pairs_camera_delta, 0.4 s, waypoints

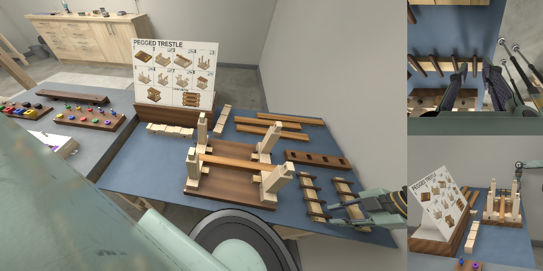R 444 263 451, -30 58 75, -18 74 -65, 31. Base. Head 31 49. Camera 574, 0 -66 -75

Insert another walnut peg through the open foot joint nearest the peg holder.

position x=+0 y=+17 z=+21 rotation rx=+0.0 ry=+0.0 rz=+0.0 grip=-7
